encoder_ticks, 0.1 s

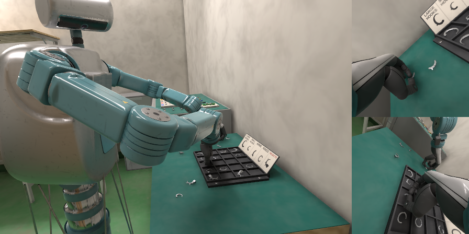R joints 70 34 -81 92 79 -48 -23, 496 -63 12, 0 0 -100, 26 96 0, 0, tips 18 37 106, 19 53 108, 7 45 63. L joints 73 36 -87 88 33 -59 70, 602 185 -4, 1 0 -100, -100 -5 -1, 0, tips 18 -36 106, 19 -58 108, 7 -44 74. Torso joints 260. Base. Camera 338 -770 372, 7 97 -23, 99 -9 -8
2846,2436,1128,3096,2951,1501,1785,0,18,37,106,19,53,108,7,45,63,2881,2458,1058,3044,2425,1373,2850,0,18,-36,106,19,-58,108,7,-44,74,260,0,0,2048

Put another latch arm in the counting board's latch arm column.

2845,2435,1128,3095,2951,1502,1783,0,18,35,106,19,56,108,7,45,63,2880,2458,1057,3043,2426,1373,2849,0,18,-37,106,19,-53,108,6,-44,74,260,0,0,2048
